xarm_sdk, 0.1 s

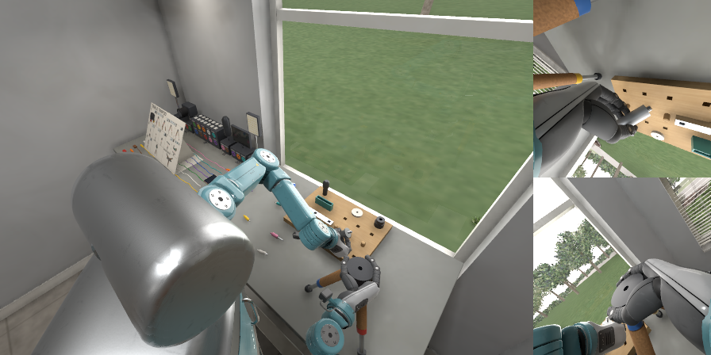R 421 228 233, 8 99 -9, 100 -9 -2, 35, tips 16 21 123, 24 75 124, 6 68 124. L 431 394 124, 41 83 -37, -49 55 68, 18, tips 15 -30 124, 24 -62 125, 7 -63 125. Base. Camera 215 -142 863, -4 76 -65, 100 0 -6
right.set_servo_cartesian([421.3, 228.2, 232.7, -164.5, -84.9, 69.5])
right.set_gripper_position(314)
right.move_thumb(15.9, 20.8, 123.2)
right.move_index(23.9, 74.7, 124.5)
right.move_middle(6.3, 67.7, 124.1)
left.set_servo_cartesian([431.4, 394.1, 123.7, 118.8, 39.2, 172.8])
left.set_gripper_position(156)
left.move_thumb(15.4, -29.9, 123.9)
left.move_index(23.7, -62.3, 125.0)
left.move_middle(7.2, -62.8, 124.6)
base.move(0.0, 0.0, 0.0)

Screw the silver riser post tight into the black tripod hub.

right.set_servo_cartesian([421.3, 228.3, 232.3, -167.8, -84.8, 73.0])
right.set_gripper_position(180)
right.move_thumb(16.0, 38.8, 120.2)
right.move_index(22.9, 63.2, 123.3)
right.move_middle(6.2, 57.8, 120.2)
left.set_servo_cartesian([422.1, 410.1, 119.3, 125.7, 53.0, 187.9])
left.set_gripper_position(24)
left.move_thumb(18.4, -56.1, 114.1)
left.move_index(22.0, -48.6, 120.1)
left.move_middle(6.0, -50.1, 118.9)
base.move(-0.2, 0.2, 0.0)
